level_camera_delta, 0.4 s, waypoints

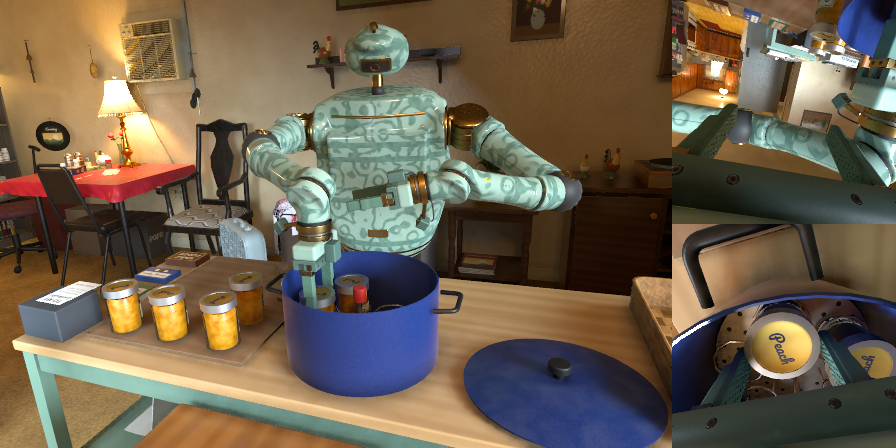R -51 393 847, 2 100 1, 37 -2 93, 72. L 30 238 985, -98 17 14, -15 -1 -99, 96. Base. Camera 1282, -1 28 96, 100 5 0

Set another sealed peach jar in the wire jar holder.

R500494500500500501508 L500500500 B500500500
